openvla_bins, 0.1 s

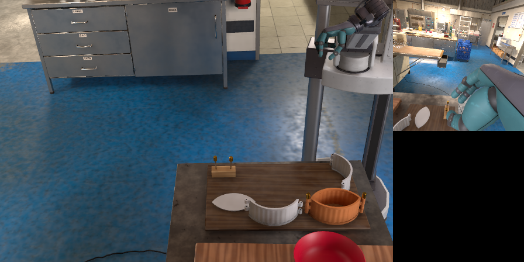R 459 -270 1647, -31 95 11, -92 -32 21, 22, tips 15 29 121, 24 65 122, 6 66 123, -9 31 77, -18 32 70. Base. Camera 2121, -6 -82 -57

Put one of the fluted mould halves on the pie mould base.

139 138 128 139 125 119 66 128 128 128 128 128 128 128 128 128 128 128 129 128 128 128 128 128 128
